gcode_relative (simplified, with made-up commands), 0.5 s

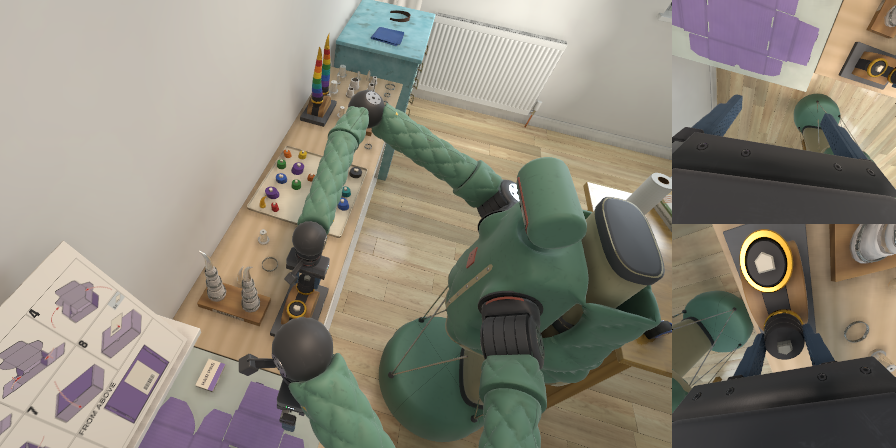R 625 160 118, 0 0 -100, 100 -5 0, 51. L 544 524 349, 0 0 -100, 0 -100 0, 110. Base. Camera 502 732 1102, 7 -63 -77, -97 -23 10

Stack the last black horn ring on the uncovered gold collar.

T1 G91 G1 X-0.8 Y-3.7 Z11.7 A0.0 B0.0 C0.0 S66.9
